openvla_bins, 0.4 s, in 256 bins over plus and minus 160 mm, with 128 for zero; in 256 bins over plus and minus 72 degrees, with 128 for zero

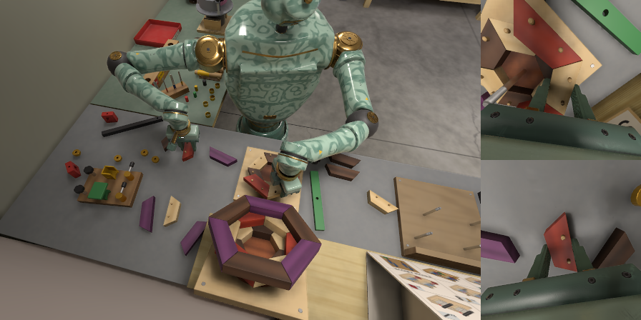R -207 -49 917, 0 49 87, -100 -2 1, 36. L 135 94 762, 0 50 87, 28 83 -48, 37. Base. Camera 790, -1 -50 -87

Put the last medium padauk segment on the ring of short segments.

141 111 93 128 133 136 0 128 121 116 128 128 128 115 128 128 128
